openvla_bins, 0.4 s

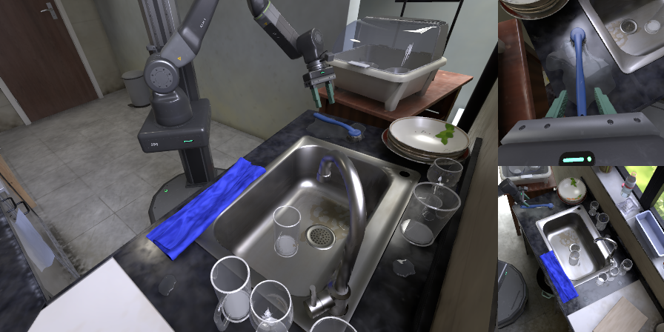R 289 -241 962, 29 94 18, -89 33 -31, 52. Camera 1214, -7 -78 -62

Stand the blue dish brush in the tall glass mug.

129 133 130 127 130 128 120
